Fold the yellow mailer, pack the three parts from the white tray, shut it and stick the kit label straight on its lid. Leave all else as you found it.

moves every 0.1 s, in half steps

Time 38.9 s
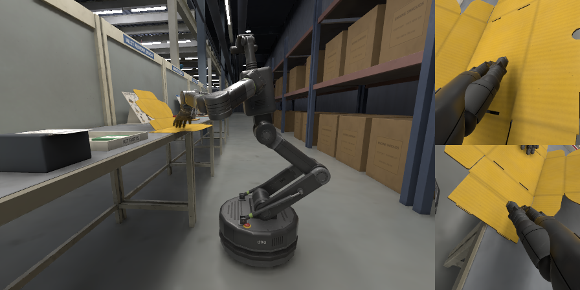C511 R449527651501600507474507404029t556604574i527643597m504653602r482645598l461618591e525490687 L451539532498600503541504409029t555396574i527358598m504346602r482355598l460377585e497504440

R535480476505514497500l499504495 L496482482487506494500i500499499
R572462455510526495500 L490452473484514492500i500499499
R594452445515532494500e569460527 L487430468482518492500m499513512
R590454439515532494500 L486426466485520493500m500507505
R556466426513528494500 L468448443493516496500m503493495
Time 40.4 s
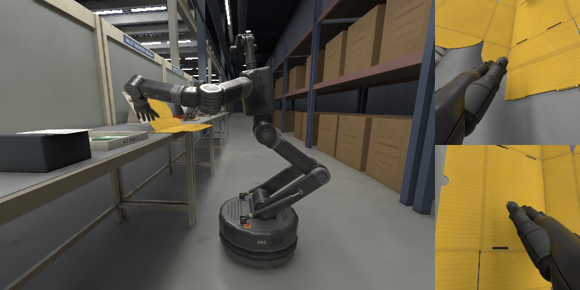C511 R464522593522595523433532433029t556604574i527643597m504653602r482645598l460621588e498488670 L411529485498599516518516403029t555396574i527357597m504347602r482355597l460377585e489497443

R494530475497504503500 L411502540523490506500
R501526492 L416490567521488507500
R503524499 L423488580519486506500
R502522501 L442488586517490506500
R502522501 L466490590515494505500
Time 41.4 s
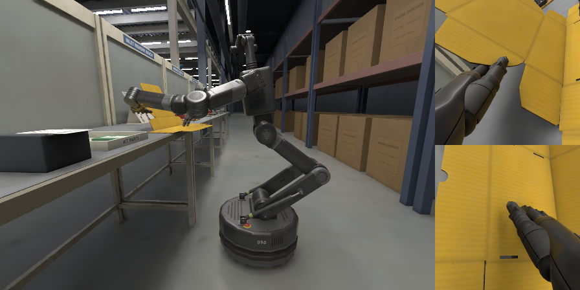C511 R463531591519596520431528433031t556604574i527643597m503656599r482645598l460621588e499495669 L394526523490591540522541411029t556396574i527357597m504347602r482355597l460377585e475502466

R502514501m503498503 L518476559500506500500i500500499e492500510
R506516502499498497500 L523450533490504499500i501500499
R510520501495498503500r500501499 L527422509482504498500i501499499
R511530504489498509500m506495507 L538400494476504496500i501500500
R511540504485496512500m507494508r500501499 L549402487476508496500t498499500
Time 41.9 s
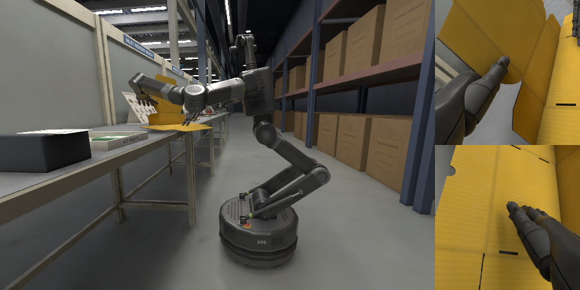C511 R463534591509599511428514432032t556604574i527644597m500659594r482647595l460621588e504497673 L401510530495596529518529406030t558397574i527357597m504347602r482355597l460377585e473495465

R508550503482496515500m507493509r500499501 L561418482478514497500i500500501
R506552500480498516500m508492510 L570440479480520497500t498499500
R504554499480498516500m508491511r500498501 L582460477480520497500t497499500e517472463
R503558499480498516500m508490512 L589474473480518497500t496498500i500500499e525478456
R499558496480498515500m508489514r498495505 L592488472479512499500i500499498
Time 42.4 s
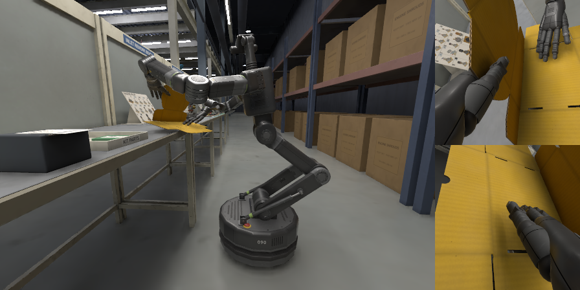C511 R462542590486598488430482431032t556604574i527644597m504659594r485649591l460622587e523505682 L419499524499599514505514401030t556396574i527356597m504347602r482355597l460377585e476487456

R497558495481498513500m507488515r497495505 L590502475477510499500t497499500
R497556497487500508500m506487515r496494507l499500499 L584518484474510496500i500499499
R496552501492500499500m505484517r495494508l499497503 L571528494469510492500
R493542502499502491500m504484516r495493508l498499501 L545534511465508486500t497499500i501499498
Rr494493508l499496503 L518532527464508482500i501497496
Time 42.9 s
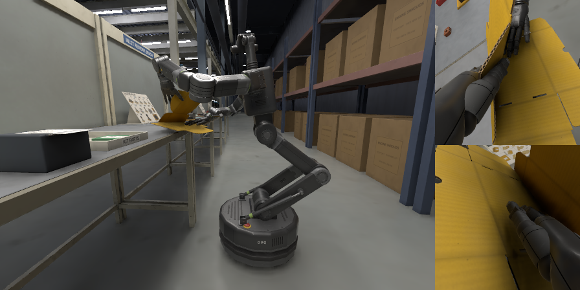C511 R462548588467590471437457435030t556604574i527644597m508655600r485646595l461623585e535511683 L438504518506599489497490401031t556398577i527357598m504347602r482355597l460377585e480486450

Rm501485514r494495506l498496503 L501528542463506477500
Ri499499501m501485514r495496505l499501498 L493526546461504477500i500500499
Rm500486514r498496505l500502497 L487526551461504477500t496496497i500500499e449472584
Ri500498502m500487513r500496505l501503496 L485524552461502478500t494495496i500503503e452458587
Rr501495505l501502496 L480524554459500478500t490492494i501499498e456448595
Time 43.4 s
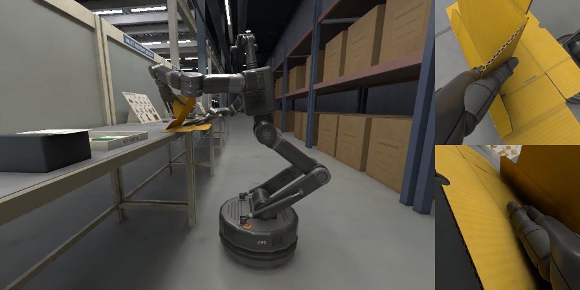C511 R461549589469591472435458437029t556604574i526644596m502653603r476644598l460621588e534511683 L437509526524590462486465407037t569405578i526359600m504347602r482355597l460377585e469481467

Rm504487512r504496505l501503495 L477526556459496478500e461448605
Ri501499501r505496505l501502495 L482532553458492480500t481487494e469460604
Rr507497505l500502496 L490536549461490483500t476484494i502498497e476476595
Rm508488511r504497504l500501498 L495534534470490490500t471481494i502499497e483490568
Ri502499502r505497504l499500501 Lt467478492i504500498
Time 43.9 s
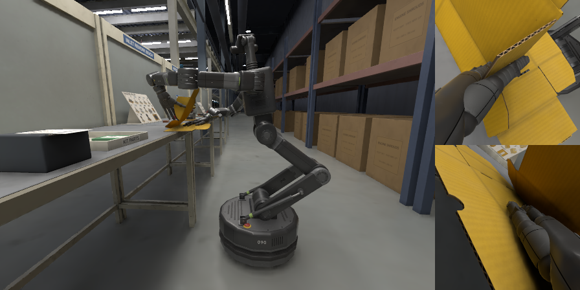C511 R461549589469591472434458438029t556604574i526644596m500653602r479644599l460624583e534511683 L435512534535576446480450416048t580414577i524356596m504346602r482355597l460377585e463472486

Rm509488512r505496505l500499502 L497516514t464476492i505500498
Rr506497503 Lt462476493i505501498
Ri501500500m510489511 Lt461476492i506502500
Ri500499501m511488511r507497503 L497516514484492499500t460475490i507501498
Rm511488511r507497502 L494512506t458475490i507499496
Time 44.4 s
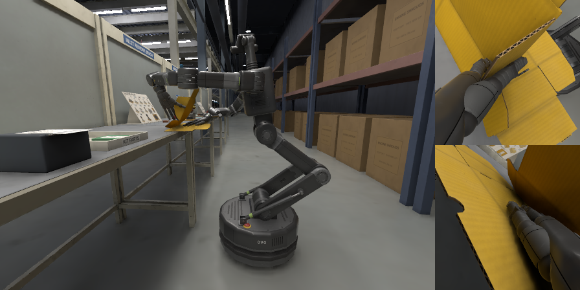C511 R460549589469591472434458438029t556604574i528644597m502653603r480644599l460622586e534511683 L435512534535576446480450416047t577413579i524355592m504346602r482355597l460377585e463472486

Ri500499500m511488511r507498502 L489504496t458475489i508501499e499480515
Rm511489511r507498502 L485496487t456476488e501472509
Ri499499501m511489511r507498501 L484490480t459480486i506503503m501501501e502472507
Ri499498502m511489511r506498501 L482490471t464483487i505504506e504474501
Ri498498503m510489510r505498500 L482490460t471487487i504504508e504476495
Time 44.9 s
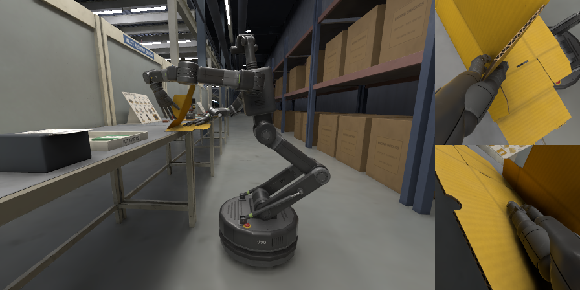C511 R460549589470591472433458438030t556604574i528644596m506654602r483645598l460622586e534511683 L431509528537574444482447418033t550396578i528350585m505347602r482355597l460377585e463467485

Ri498498502m509490510r504499499 L483490450t474490490i504506510
Rm508490510r503499499 L482490441t475493493i504509513
Rm506489510r502498500 L484490435t478495495i505508512e506488483
R504514501m505488511r501501497l499500500 L484488434t479496497i504508510e508478482
R502510507513500487500i497497504m500489511r500502497 L486490423t481497498i503510513e511480474
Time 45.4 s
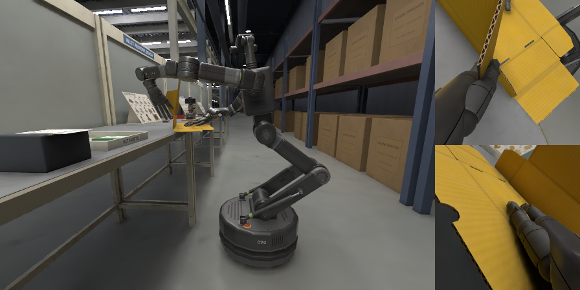C511 R461549587472592472436460435031t556604574i529645595m518655599r489646593l460624584e533511683 L427507514538573443483445418028t543391572i530349585m505347602r482355597l460377585e465463480

R503506509516502484500m496487513r500498503 L486492409t483498499i501511514
R501502511516504482500i495497504m492486515r499496506 L488494403497500501500t485498499i500512517
R502502513515506480500i495496505m491485516r498495507l499497503 L493496403501500504500t488498500i499514519
R502504513515506480500m490485516r497495507l499497504 L503506421507498511500t491498500i498516521
R504504512515506480500m490484516r496495507 L520518446517494518500t493498500i497516521
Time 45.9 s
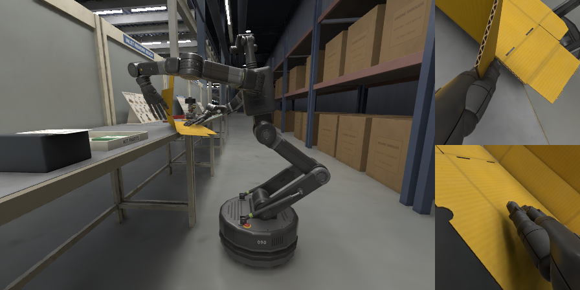C511 R462546588479596480434471431030t556604574i526644597m514655599r488647594l460623585e528508683 L426508495535577446486448416028t542392574i529351590m505347602r482355597l460377585e469463468

R503502509515506480500m490483516r495495507e468486494 L532528467524492523500t495499499i497515518
R501502511517506480500m489483516r494495506l501500500 L535532476528492524500t498499498i499517517e563516401
R500502513517508480500m488484515r494495505l501501499 L537534479530492525500t499499498i500516514e567526407
R499502515515508480500m488483515r493497504 L538534481532494523500t496499499i501512510e574538411
R502502513515506480500m488484515r495496504 L540538482532494525500t497499500i501508506e581538415
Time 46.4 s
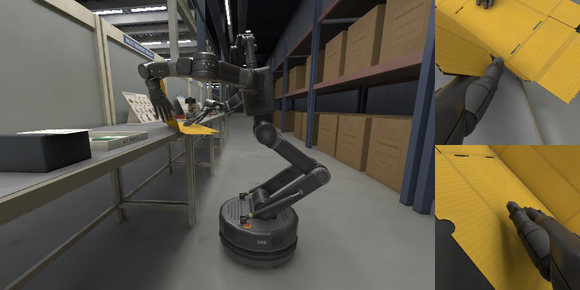C511 R463542588487598488432482429028t556604574i524642599m511653601r482644598l460623585e522504681 L433515491521592467501466406020t550393572i525370609m505347602r482355597l460377585e485468444

R500504513518506479500i501499501m487484515r496497503l500501499 L541544480530492525500t496499500i501503503
R503500511518506479500i502500500m489485514r500497502 L537536483530492525500t507502501i501493495
R501502511517506480500m489484514r501500500l499501499 L537536485530492525500t508503502i500488490
R501504511515506482500i502501499m489484514 L528528491523494520500t508503502i500489490
Ri501501498r502502498 L514514496511498510500t503502501i500492492
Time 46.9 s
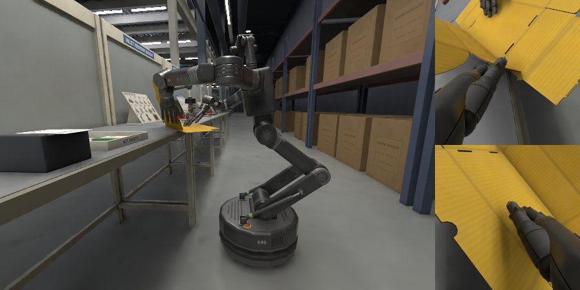C511 R464540589495600496431494428028t556604574i526642599m504653603r479642600l460624584e516502680 L442525487502600491512491401025t553395574i526363603m505347602r482355597l460377585e506475428

Ri501501498m492485514r503502498 Lt502501500i501493493
Ri501501499 L499498504i501493492
Li501494493
Rm495485513r501501499 Li502495494
Rm496486513
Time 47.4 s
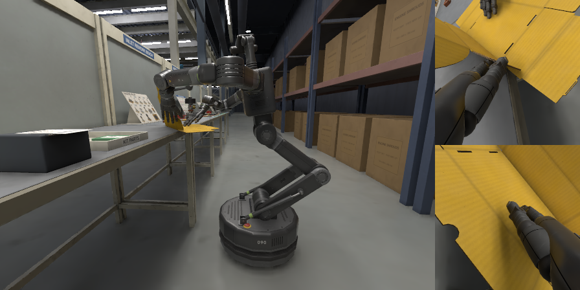C511 R463539590496600497430495428029t556604574i527643597m501653603r482644598l460624584e516502679 L442526487501600493512493401030t555396574i526354594m505347602r482355597l460377585e507475428

L499500504
Rm497486513 Li502500499
Rm497486512 Li502500500
Rm498486512 Li502501500
L499498502500500500500i501501501
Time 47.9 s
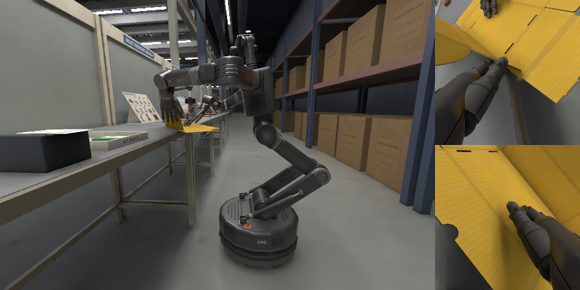C511 R463539590496600497430495429029t556604574i527643597m503653602r483645597l460624584e516502679 L442526487501600493512493401030t555396574i527354594m505347602r482355597l460377585e507476428

hold
Rm498486513 L499498502i501500500
Li501500501
Rm498485514 L501498498i501501501
L502498482i501502502
